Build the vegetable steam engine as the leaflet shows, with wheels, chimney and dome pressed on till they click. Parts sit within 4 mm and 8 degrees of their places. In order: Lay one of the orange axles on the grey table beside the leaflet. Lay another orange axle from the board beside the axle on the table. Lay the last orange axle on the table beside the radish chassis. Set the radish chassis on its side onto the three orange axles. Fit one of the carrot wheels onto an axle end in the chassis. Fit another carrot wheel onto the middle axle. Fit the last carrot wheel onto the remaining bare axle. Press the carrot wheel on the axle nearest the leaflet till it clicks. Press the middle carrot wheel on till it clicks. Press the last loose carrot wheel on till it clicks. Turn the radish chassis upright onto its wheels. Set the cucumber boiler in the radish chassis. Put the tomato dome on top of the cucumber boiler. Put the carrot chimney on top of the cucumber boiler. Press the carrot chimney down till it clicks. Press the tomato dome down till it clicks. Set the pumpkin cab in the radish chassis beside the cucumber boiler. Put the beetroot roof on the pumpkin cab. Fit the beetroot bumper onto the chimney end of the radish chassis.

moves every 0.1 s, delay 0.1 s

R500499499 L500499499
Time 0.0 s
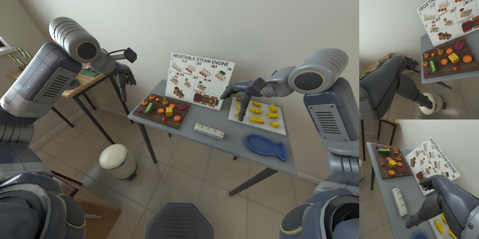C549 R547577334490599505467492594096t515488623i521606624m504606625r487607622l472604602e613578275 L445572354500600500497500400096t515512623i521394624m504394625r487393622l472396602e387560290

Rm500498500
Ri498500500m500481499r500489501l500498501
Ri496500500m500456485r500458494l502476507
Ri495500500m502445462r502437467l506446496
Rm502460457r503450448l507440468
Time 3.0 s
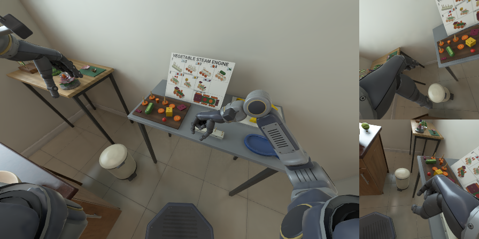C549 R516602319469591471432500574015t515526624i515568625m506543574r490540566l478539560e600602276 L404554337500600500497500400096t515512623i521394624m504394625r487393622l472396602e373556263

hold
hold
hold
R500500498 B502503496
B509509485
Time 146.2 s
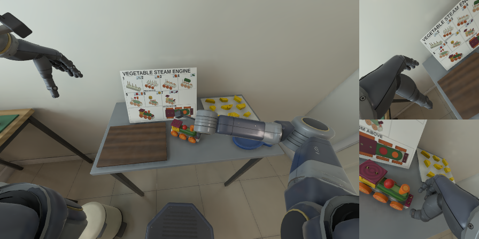C549 R525617334497600501540500591031t515515624i515579625m507543572r490540563l478540556e593573299 L405554337500600500497500400096t515512623i521394624m504394625r487393622l472396602e373556263

R510466480r500500502e508461499
R508475485499500499500r500500502l501500501
R506484489l501500501e504471497 Le500500500
R504492494e504477497
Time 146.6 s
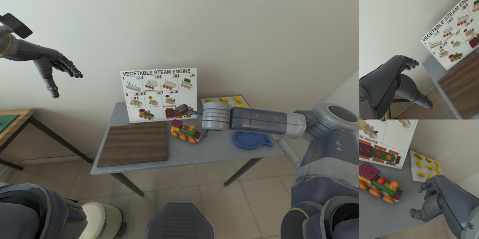C549 R528606327498600501540500591031t515515624i515579625m507543574r490540566l479540558e596559299 L405555337500600500497500400096t515512623i521394624m504394625r487393622l472396602e373556263

Rl500499501
hold
Rl500499501
hold
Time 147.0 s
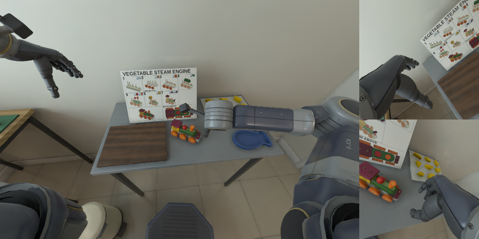C549 R529605327498600500540500591031t515515624i515579625m507543574r490540566l478539559e597556298 L405554337500600500497500400096t515512623i521394624m504394625r487393622l472396602e373556263

hold
hold
hold
hold
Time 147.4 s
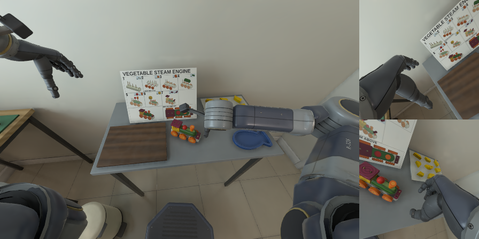C549 R529605327498600500540500591031t515515624i515579625m507543574r490540566l479539559e597556298 L405554337500600500497500400096t515512623i521394624m504394625r487393622l472396602e373556263

hold
hold
hold
hold
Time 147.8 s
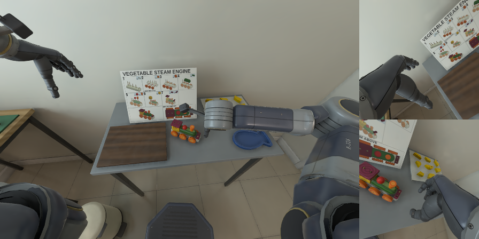C549 R529605327498600500540500591031t515515624i515579625m507543574r490540566l479539559e597556298 L405554337500600500497500400096t515512623i521394624m504394625r487393622l472396602e373556263

done
